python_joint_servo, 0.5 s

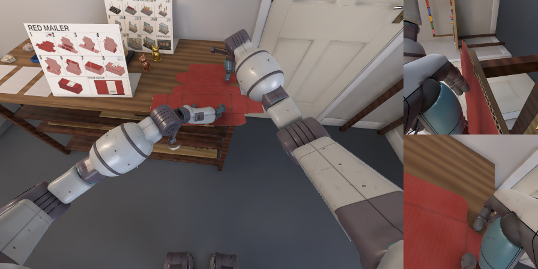R joints 81 13 -36 64 14 -77 40, 971 -125 783, -5 1 -100, 97 -24 -5, 30, tips 24 23 133, 25 92 135, 9 54 93. L joints 54 36 -48 114 34 -33 -57, 712 -8 793, 85 -13 -51, 10 99 -8, 96, tips 12 2 152, 23 -114 154, 6 -116 154. Torso joints 407. Base. Camera 214 3 1345, 54 2 -84, 3 -100 0
right.servo_j([1.413, 0.219, -0.637, 1.124, 0.252, -1.339, 0.696])
right.gripper.move(0.030)
right.move_thumb(0.024, 0.023, 0.133)
right.move_index(0.025, 0.092, 0.135)
right.move_middle(0.009, 0.054, 0.093)
left.servo_j([0.947, 0.632, -0.835, 1.998, 0.596, -0.571, -0.997])
left.gripper.move(0.096)
left.move_thumb(0.012, 0.002, 0.152)
left.move_index(0.023, -0.114, 0.154)
left.move_middle(0.006, -0.116, 0.154)
torso.move(0.407)
base.move(0.000, 0.000, 0.000)

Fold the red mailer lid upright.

right.servo_j([1.401, 0.223, -0.635, 1.148, 0.250, -1.354, 0.701])
right.move_thumb(0.024, 0.023, 0.134)
right.move_index(0.024, 0.093, 0.135)
left.servo_j([0.953, 0.630, -0.850, 1.986, 0.605, -0.584, -1.002])
left.gripper.move(0.095)
left.move_thumb(0.021, -0.001, 0.154)
left.move_index(0.030, -0.116, 0.154)
